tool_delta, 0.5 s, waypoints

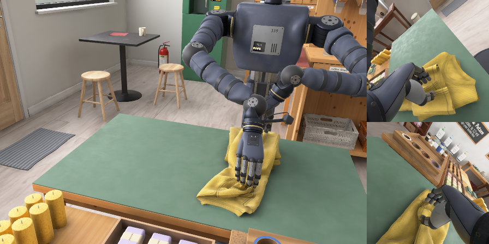R 225 531 746, -2 100 -7, -19 -7 -98, 40, tips 15 19 124, 21 74 125, 4 75 125, -13 75 122, -28 77 109. L 292 478 973, 15 99 -2, 98 -15 -12, 30, tips 15 -24 124, 21 -69 125, 4 -69 125, -13 -70 121, -28 -71 110. Base. Camera 583, 1 43 91, 100 -3 0

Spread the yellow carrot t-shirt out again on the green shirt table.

R500499520500500500501t500500500i500500500m500500500r500500500l500500500 L500496518500500500501t500500500i500500500m500500500r500500500l500500500
